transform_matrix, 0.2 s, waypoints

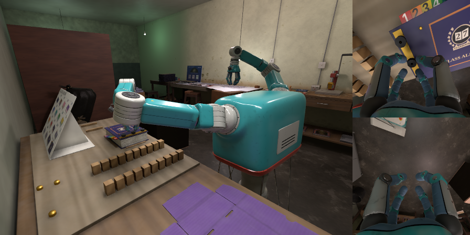R 389 -292 274, 0 -1 -100, 89 -46 0, 28, tips 0 -21 123, 21 0 123, 0 21 124, -21 0 123. L 423 470 101, -1 0 -100, 90 44 -1, 29, tips 0 22 123, 21 0 123, 0 -21 123, -21 0 123. Base. Camera -369 755 410, 78 -56 -30, -59 -81 -1
right matrix: 0.459 0.888 -0.003 0.389 0.888 -0.459 -0.006 -0.292 -0.007 0.000 -1.000 0.274; gripper: 0.028; thumb: 0.000 -0.021 0.123; index: 0.021 0.000 0.123; middle: 0.000 0.021 0.124; ring: -0.021 0.000 0.123
left matrix: -0.443 0.897 -0.007 0.423 0.897 0.443 0.001 0.470 0.004 -0.006 -1.000 0.101; gripper: 0.029; thumb: 0.000 0.022 0.123; index: 0.021 0.000 0.123; middle: 0.000 -0.021 0.123; ring: -0.021 0.000 0.123
base: 0.000 0.000 0.000

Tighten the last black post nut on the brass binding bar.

right thumb: 0.000 -0.020 0.123; middle: 0.000 0.020 0.124
left matrix: -0.807 0.590 -0.008 0.422 0.590 0.807 0.001 0.490 0.007 -0.004 -1.000 0.101; gripper: 0.030
